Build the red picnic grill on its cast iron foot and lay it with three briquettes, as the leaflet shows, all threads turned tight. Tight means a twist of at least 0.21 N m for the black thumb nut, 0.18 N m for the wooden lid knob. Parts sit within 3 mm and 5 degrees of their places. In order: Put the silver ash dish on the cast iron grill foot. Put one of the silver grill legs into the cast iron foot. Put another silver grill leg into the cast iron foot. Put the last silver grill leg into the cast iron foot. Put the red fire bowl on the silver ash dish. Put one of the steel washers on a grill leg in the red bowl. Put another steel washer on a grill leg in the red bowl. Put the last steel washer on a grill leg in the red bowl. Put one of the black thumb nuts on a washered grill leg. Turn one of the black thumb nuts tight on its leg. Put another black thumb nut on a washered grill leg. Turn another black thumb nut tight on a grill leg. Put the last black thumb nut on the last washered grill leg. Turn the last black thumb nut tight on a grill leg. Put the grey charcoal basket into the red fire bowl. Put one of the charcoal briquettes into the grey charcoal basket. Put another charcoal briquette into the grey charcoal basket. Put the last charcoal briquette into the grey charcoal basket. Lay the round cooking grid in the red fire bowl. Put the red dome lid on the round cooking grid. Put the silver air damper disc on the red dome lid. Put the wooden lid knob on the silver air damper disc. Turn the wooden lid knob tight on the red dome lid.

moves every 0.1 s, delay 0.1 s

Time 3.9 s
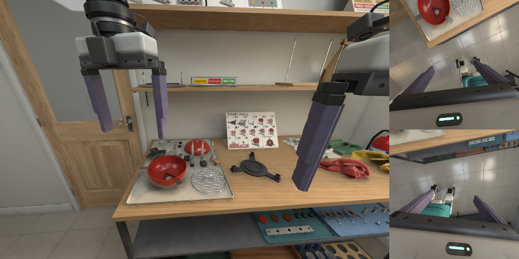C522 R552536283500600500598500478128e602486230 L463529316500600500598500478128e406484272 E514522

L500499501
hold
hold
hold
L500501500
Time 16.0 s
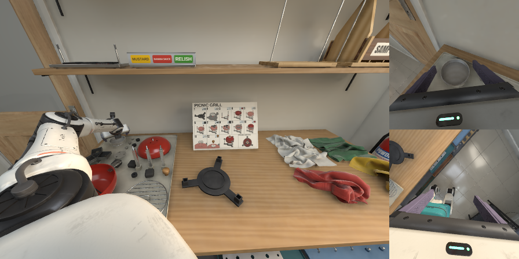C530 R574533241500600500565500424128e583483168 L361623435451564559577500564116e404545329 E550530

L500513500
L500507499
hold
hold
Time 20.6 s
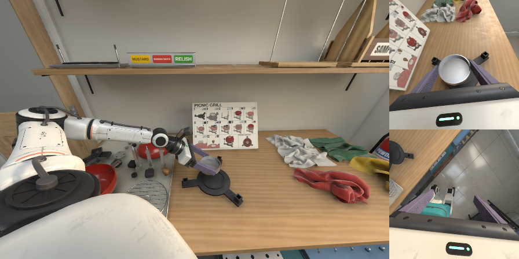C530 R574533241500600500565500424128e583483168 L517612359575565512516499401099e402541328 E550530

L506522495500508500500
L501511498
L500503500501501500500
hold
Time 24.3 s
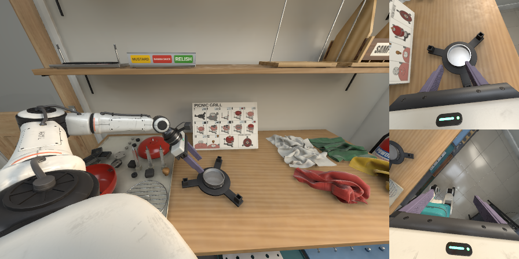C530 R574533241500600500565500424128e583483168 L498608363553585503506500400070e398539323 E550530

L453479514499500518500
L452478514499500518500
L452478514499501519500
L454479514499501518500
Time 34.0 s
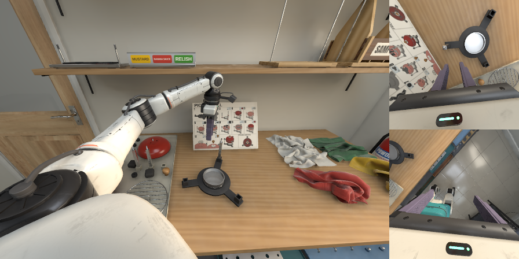C530 R574533241500600500565500424128e583483168 L508588385500600501476501403035e443541347 E550530

L448497493499493501500
L448497492499494501500
L448497492499494500500
L448497493499494500500
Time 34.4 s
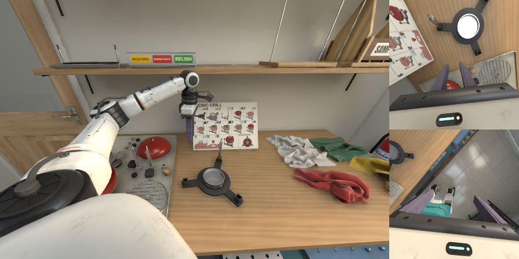C530 R574533241500600500565500424128e583483168 L482586381500600501487501401035e422541341 E550530

L449497492499494501500
L449497492500494501500
L449496493500494500500
L449496493499494500500
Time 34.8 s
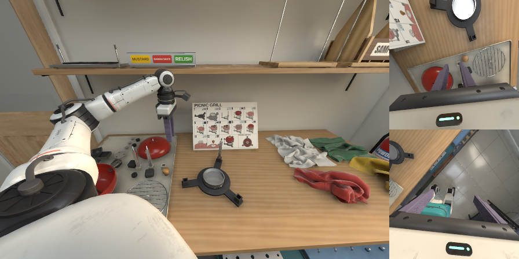C530 R574533241500600500565500424128e583483168 L462585377500600501495501400035e404540329 E550530

L451500493499494501500e471499474
L456505494500494501500e476502476
L469509495500496500500e482502480
L481512497500497500500e489498486
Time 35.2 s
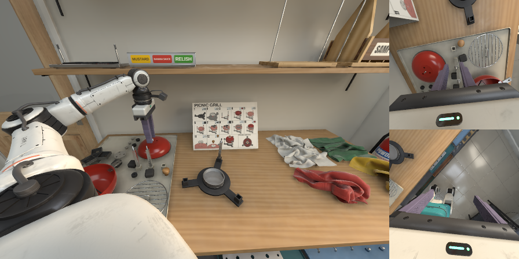C530 R574533241500600500565500424128e583483168 L441586374500600501504501400035e394540318 E550530

L491508499
L498502500
hold
hold
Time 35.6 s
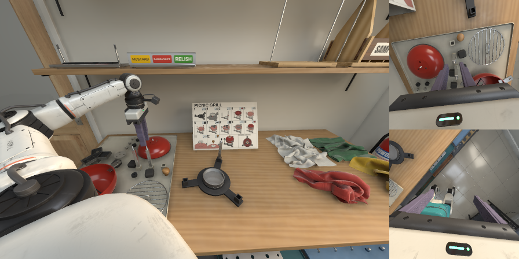C530 R574533241500600500565500424128e583483168 L438588373500600501506501400035e392539316 E550530

hold
hold
hold
L501500500
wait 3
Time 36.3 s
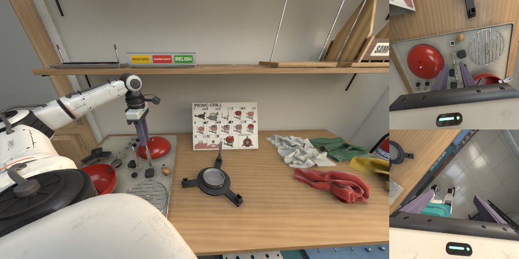C530 R574533241500600500565500424128e583483168 L438588373500600501506501400035e392539317 E550530

L500510500
L500521500500501500500
L500527500500502500500
L500530500
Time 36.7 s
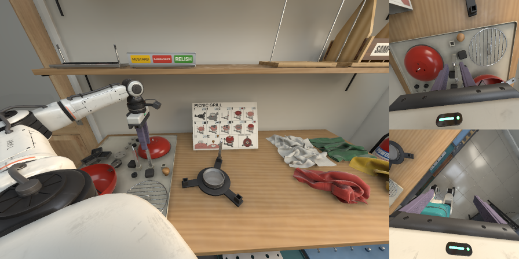C530 R574533241500600500565500424128e583483168 L438596373500600500504500400035e391539316 E550530

L500532500500501500500
L500531500500502500500
L500526500
L501519500500501500500
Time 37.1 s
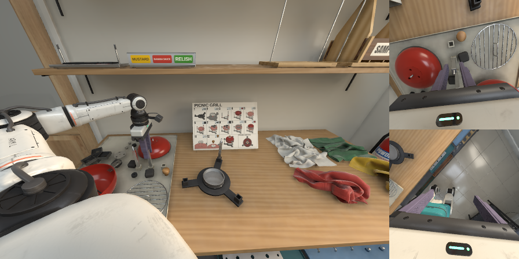C530 R574533241500600500565500424128e583483168 L438609373500600500502500400035e391538315 E550530

L501510500
L500503500
hold
L500500500500500500465
L500500500
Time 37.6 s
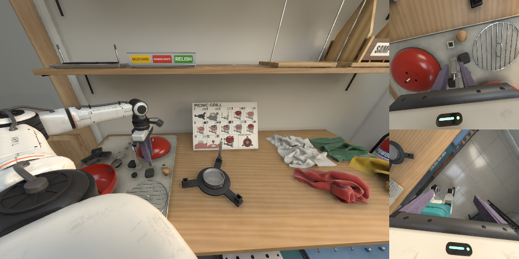C530 R574533241500600500565500424128e583483168 L439612373499600500502500400035e391538316 E550530

hold
hold
hold
hold
L500498500
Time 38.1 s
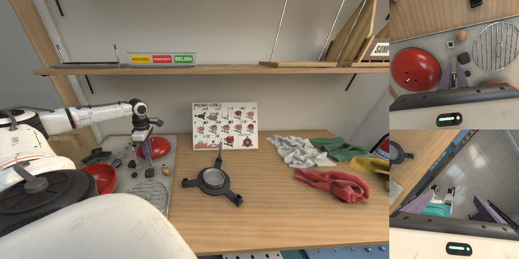C530 R574533241500600500565500424128e583483168 L439612373499600500502500400014e391538316 E550530

L500488500
L500476500e498503498
L500462500e500504500
L504455499500499500500e503502504
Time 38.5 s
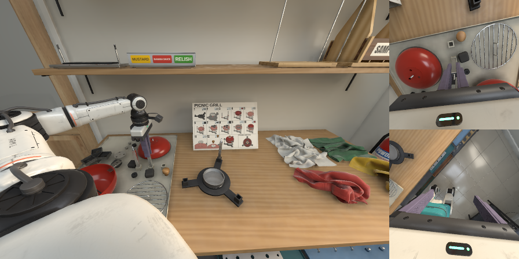C530 R574533241500600500565500424128e583483168 L438602373500600500502500400014e391539315 E550530

L520468491500495500500e507501509
L537485483500491500500e511501514
L547496480500490500500e515502518
L550501479499491500500
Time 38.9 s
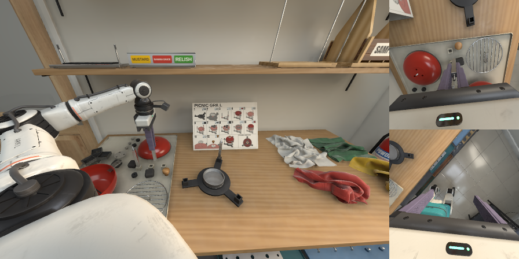C530 R574533241500600500565500424128e583483168 L453593368499600501513501401014e395540321 E550530

L550503478499491499500
L550503478499491499500
L550502478500491499500
L550502478500490500500
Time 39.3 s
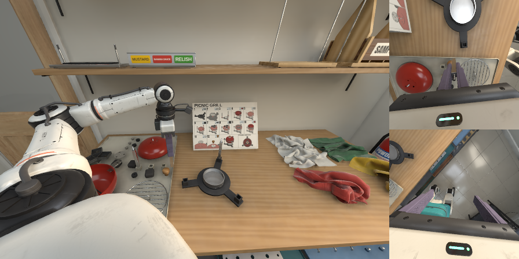C530 R574533241500600500565500424128e583483168 L475594358499600500526501404014e407541331 E550530

L550503478500490500500
L550503479499491499500
L549502478499491499500
L549502478500490499500e544501518
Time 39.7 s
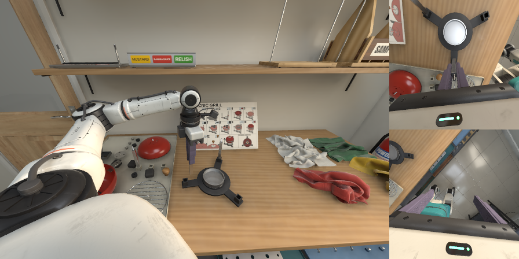C530 R574533241500600500565500424128e583483168 L498595348499600500540500408014e425543342 E550530

L550502479500490499500e547498515
L550502479500491499500e550501511
L550502478500491500500e551502508
L549503478500491499500
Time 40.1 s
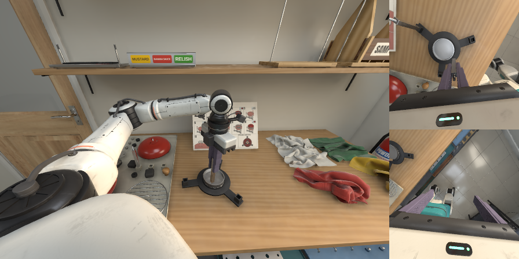C530 R574533241500600500565500424128e583483168 L523597338499600500555500416014e448543348 E550530

L547505479500491499500
L542509481500491499500
L531512487500493499500
L518513492500496499500
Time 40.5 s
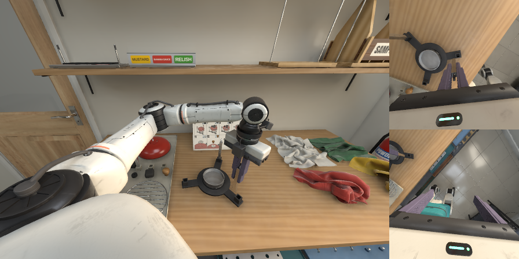C530 R574533241500600500565500424128e583483168 L538600331499600500564500423014e466545347 E550530

L508508497
hold
L499500500500500500500
hold
hold
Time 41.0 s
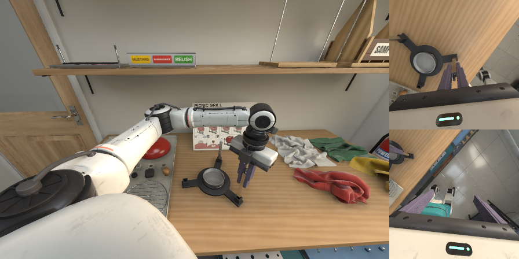C530 R574533241500600500565500424128e583483168 L540602330500600500565500424014e468546347 E550530

L500501500
L500503500500499501500
L500505500
L500506500500500500500
L499505500
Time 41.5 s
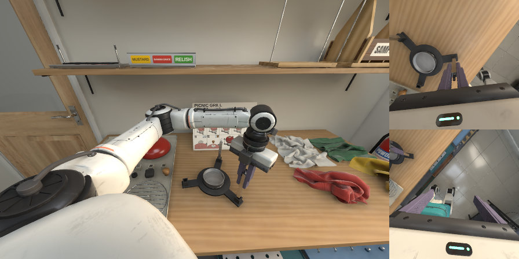C530 R574533241500600500565500424128e583483168 L540604330499600500565500424014e468547347 E550530

L499505501
L500505500
L500506500
L500506500
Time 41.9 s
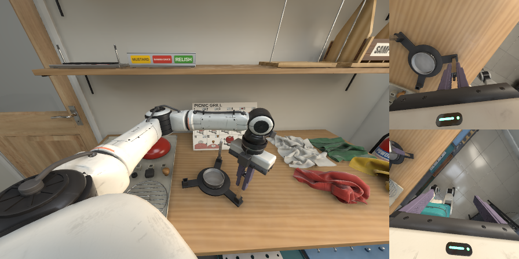C530 R574533241500600500565500424128e583483168 L540607330500600500565500424014e468548347 E550530

L500505500
L500505500
L500505500
L500505500
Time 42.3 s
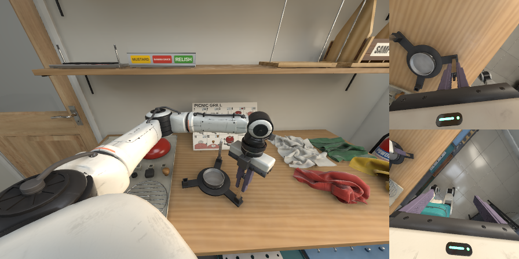C530 R574533241500600500565500424128e583483168 L540609330499600500565500424014e468549346 E550530

L500505500
hold
hold
L500500500500500500516
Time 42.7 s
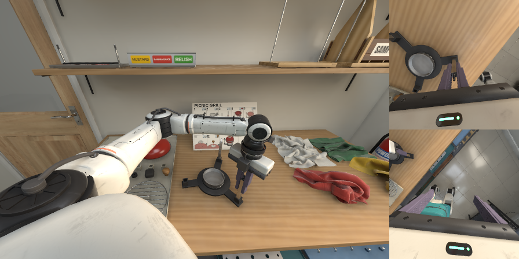C530 R574533241500600500565500424128e583483168 L540611330499600500565500424014e468550346 E550530

hold
hold
hold
hold
L500493500
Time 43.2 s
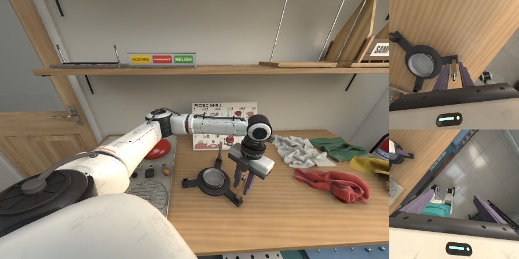C530 R574533241500600500565500424128e583483168 L540611330499600500565500424030e468550346 E550530

L500483500
L500470500e501485501
L500459500500500500505e502479501
L491460504500497500500
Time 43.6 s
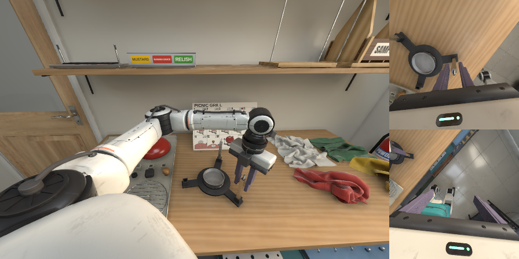C530 R574533241500600500565500424128e583484168 L540601330500600500565500424030e468543347 E550530

L477469509500493500500
L464481513499490500500
L456491516499489501500
L452497518500490501500
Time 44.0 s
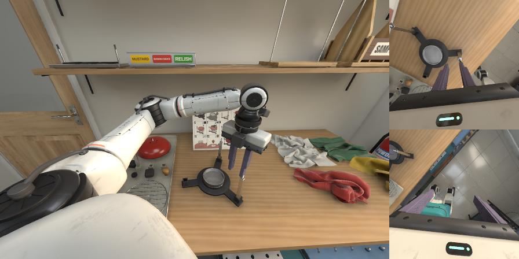C530 R574532241500600500565500424128e583483168 L528588335500600499574499432035e454540348 E550530

L452498518500490500500
L452498518500490501500
L452498518500490501500
L452497518500489501500
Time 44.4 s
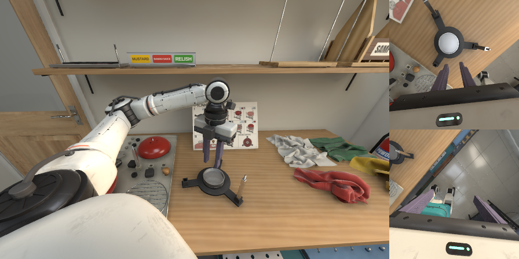C530 R574532241500600500565500424128e583483168 L507587342500600500583500444035e432541344 E550530

L451497518500489501500
L452498518500490501500
L452498518500490500500
L452498518500490500500
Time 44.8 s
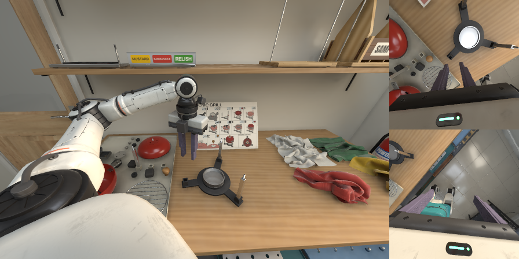C530 R574532241500600500565500424128e583483168 L485586350500600500591500459035e412540335 E550530

L452497518500490501500
L452497518500490501500
L452498518500490501500
L451498518500489501500e477501477
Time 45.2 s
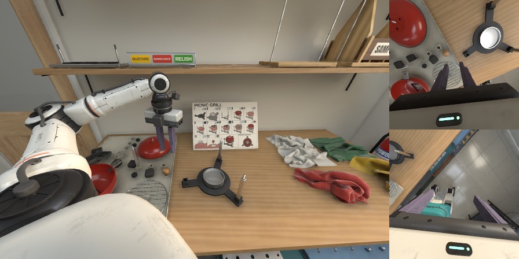C530 R574532241500600500565500424128e583483168 L463585358500600499597499474035e398539323 E550530

L452497518501489501500e480504479
L452497518501490500500e485499480
L452498518500490500500e485492479
L453501517500490501500e488484481
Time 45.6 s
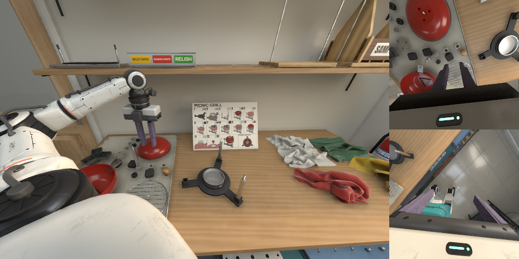C530 R574533241500600500565500424128e583483168 L441584366501600499599499490035e390539314 E550530

L457503517500490501500e491482484
L466507514501492501500e494487488
L478511508501494501500e496494492
L489510504e498499496
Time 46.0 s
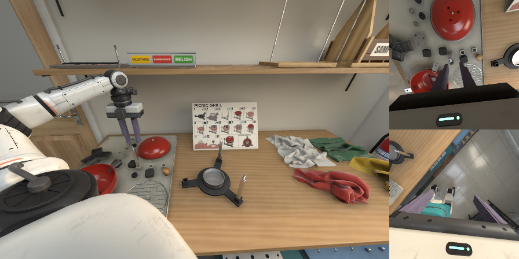C530 R574533241500600500565500424128e583484168 L424587372500600499600500504035e387533308 E550530

Le499502499
L500501500500499500500
hold
hold
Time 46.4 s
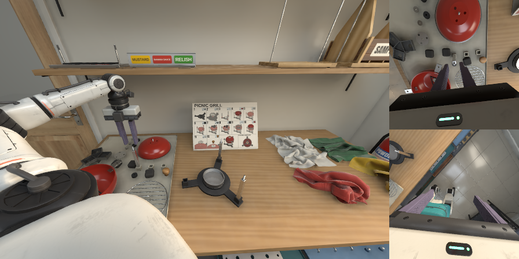C530 R574533241500600500565500424128e584484168 L422589373500600499600500506035e387534308 E550530

hold
L500509500
L500520500
L500527500501501500500
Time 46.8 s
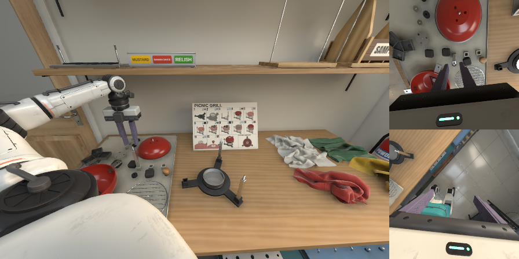C530 R574533241500600500565500424128e583484168 L422592373500600499600500506035e387534307 E550530

L500530499
L500532499
L501531499
L501526500500501500500
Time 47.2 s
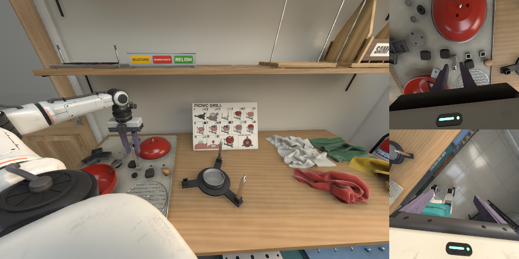C530 R574533241500600500565500424128e584484168 L422606372500600500600500505035e386534307 E550530

L500519500
L500510500
L500503500
hold
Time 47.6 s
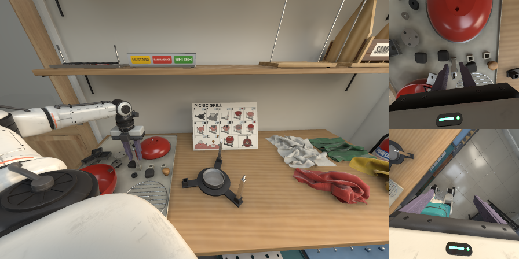C530 R574533241500600500565500424128e584484168 L422613372500600500600500504035e387534307 E550530

L500500500500500500465
hold
hold
hold
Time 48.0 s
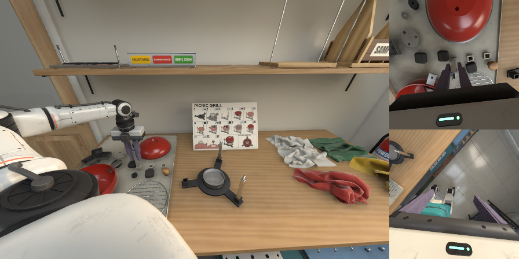C530 R574533241500600500565500424128e584483168 L422613372500600500600500504014e387534307 E550530

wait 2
L500498500
L500489500
L500478500
L500466500e499501498
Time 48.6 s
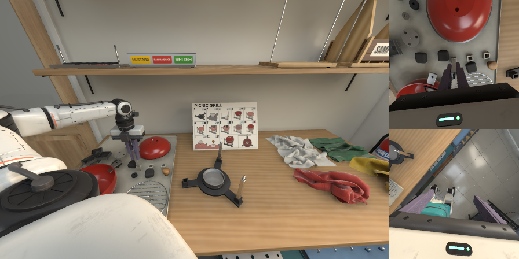C530 R574533241500600500565500424128e584483168 L422609372500600500600500504014e386534307 E550530

L502459499e500502500
L515467493500498500500
L531480488500497500500
L542493486499498500500
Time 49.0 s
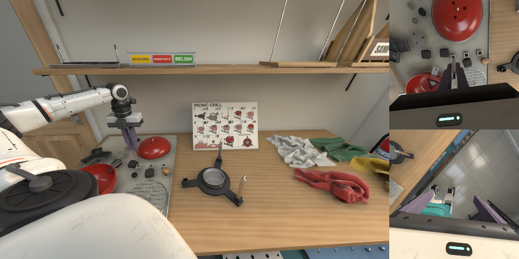C530 R574533241500600500565500424128e583483168 L427594370500600501600500506014e387534308 E550530

L547501484499498500500
L548505482500497500500
L547505482500497499500
L548504483500497499500
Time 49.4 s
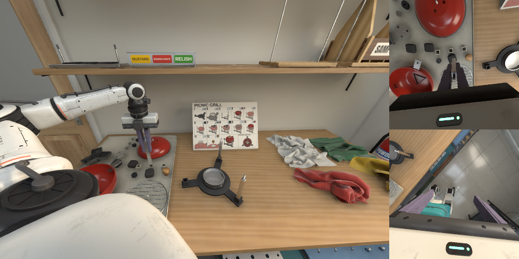C530 R574533241500600500565500424128e583483168 L448594363499600500599501510014e392535316 E550530

L548504483499497499500
L547504483499497499500
L547504483500498500500
L545507484500498500500
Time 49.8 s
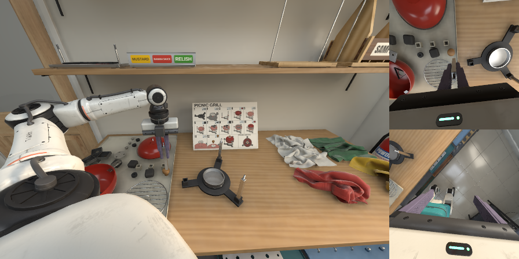C530 R574533241500600500565500424128e583483168 L469596356499600500599501515014e403539328 E550530

L540510485500497499500
L527512490
L516512494
L507508497
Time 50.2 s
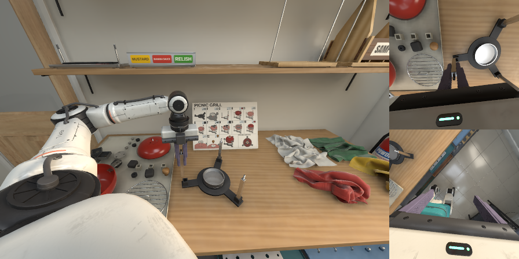C530 R574533241500600500565500424128e583483168 L484601350499600500598500518014e412543335 E550530

L502503499500499500500
hold
L500499500500500500500
hold
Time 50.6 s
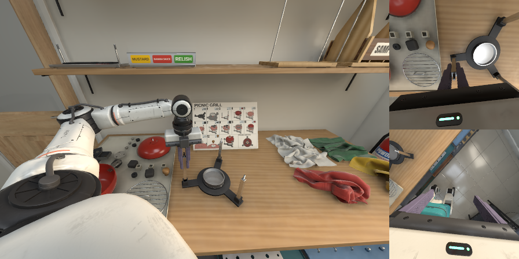C530 R574533241500600500565500424128e583483168 L486602350500600500598500518014e412543336 E550530

hold
L500501500
L500503499
L500504499
L500505499
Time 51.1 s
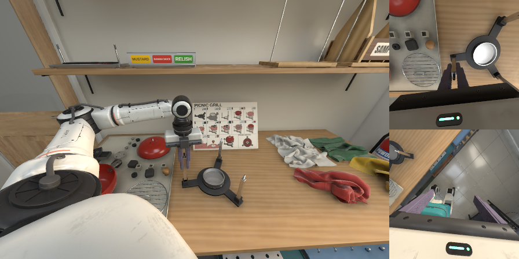C530 R574533241500600500565500424128e583483168 L486603350500600500598500518014e412543335 E550530

L500505500
L500505500
L499505500
L499506500
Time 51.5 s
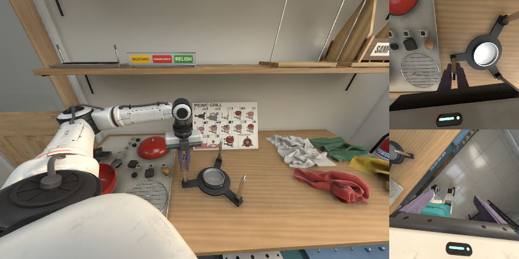C530 R574533241500600500565500424128e583483168 L485606350500600500598500518014e412543335 E550530

L500506500
L500505500
L500505500
L500505500
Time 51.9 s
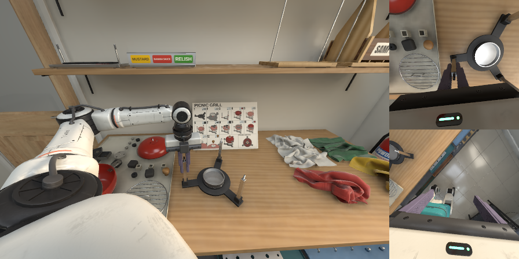C530 R574533241500600500565500424128e583483168 L485608350500600500598500518014e412544335 E550530

L500505500
L500505500
L500504500
hold
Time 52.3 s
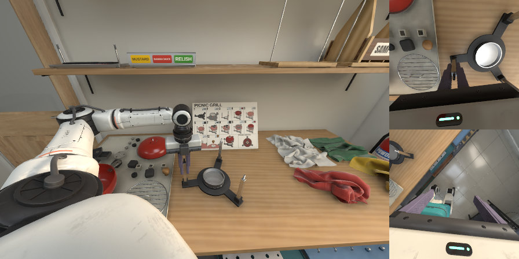C530 R574533241500600500565500424128e583483168 L485610350500600500598500518014e412544335 E550530

hold
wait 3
Le499496501
hold
hold
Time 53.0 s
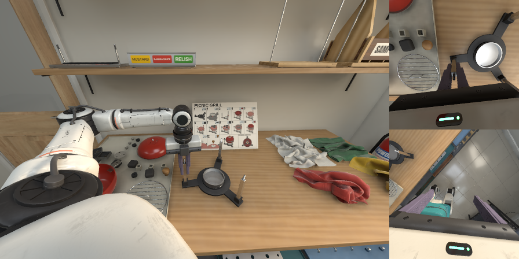C530 R574533241500600500565500424128e584483168 L485611349500600500598500518014e412544335 E550530

Re500501500 Le500496500
hold
hold
hold
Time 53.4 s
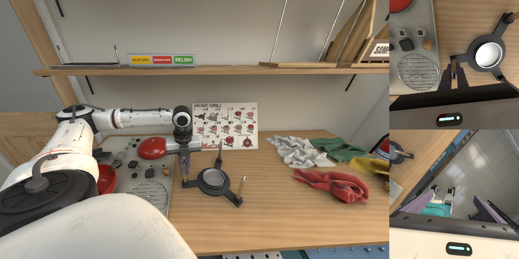C530 R574533241500600500565500424128e584484168 L485611350500600500598500518014e412542335 E550530

hold
hold
L500500500500501500516
hold
hold
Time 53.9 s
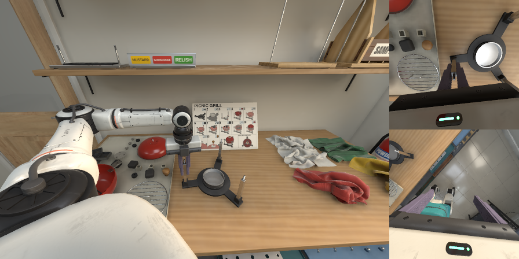C530 R574533241500600500565500424128e584484168 L485611350500600500598500517014e412542335 E550530

hold
hold
hold
L500494500
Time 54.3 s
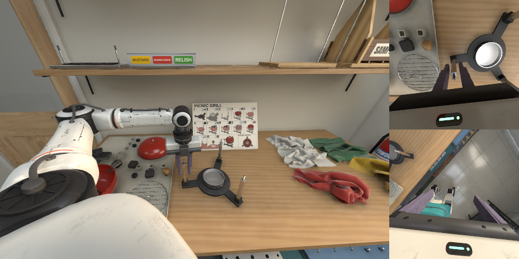C530 R574533241500600500565500424128e584484168 L485611350500600500598500517030e412542335 E550530

L500484500
L501471500
L500459500
L495454500500498500497
